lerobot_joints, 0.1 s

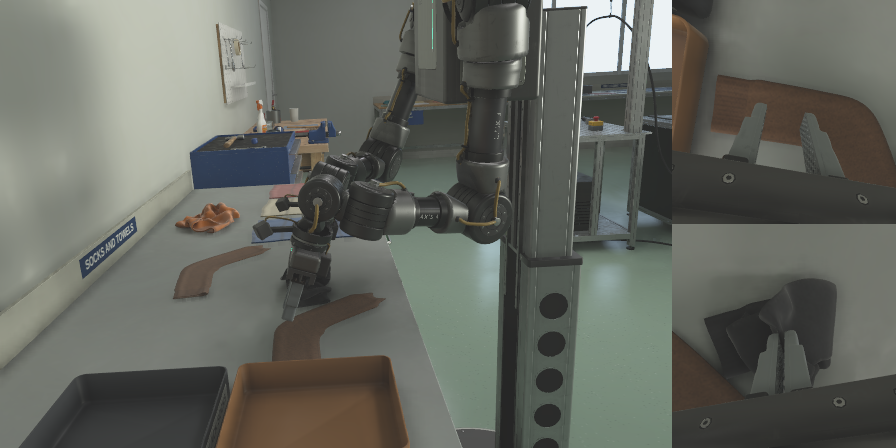R joints 22 -1 -63 88 -12 -100 61, 414 13 893, 30 -20 -93, 17 -95 25, 4. L joints -3 -9 23 113 -34 -89 10, 431 304 915, 34 1 -94, 3 -100 0, 35. Torso joints 940. Base. Camera 338 1214 1321, 0 -96 -27, -100 1 -5
{"right_j1.pos": 21.5, "right_j2.pos": -0.8, "right_j3.pos": -63.2, "right_j4.pos": 87.6, "right_j5.pos": -12.1, "right_j6.pos": -100.4, "right_j7.pos": 61.3, "right_grip.pos": 3, "left_j1.pos": -2.8, "left_j2.pos": -8.7, "left_j3.pos": 23.5, "left_j4.pos": 113.4, "left_j5.pos": -33.7, "left_j6.pos": -88.9, "left_j7.pos": 10.4, "left_grip.pos": 31, "t1.pos": 940.2, "forward.pos": 0.0, "left.pos": 0.0, "turn_left.pos": 0.0}

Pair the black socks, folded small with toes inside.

{"right_j1.pos": 23.3, "right_j2.pos": -2.2, "right_j3.pos": -67.3, "right_j4.pos": 82.8, "right_j5.pos": -13.0, "right_j6.pos": -97.5, "right_j7.pos": 61.5, "right_grip.pos": 1, "left_j1.pos": -2.8, "left_j2.pos": -8.8, "left_j3.pos": 23.5, "left_j4.pos": 113.4, "left_j5.pos": -33.8, "left_j6.pos": -88.9, "left_j7.pos": 10.3, "left_grip.pos": 31, "t1.pos": 940.2, "forward.pos": 0.0, "left.pos": 0.0, "turn_left.pos": 0.0}
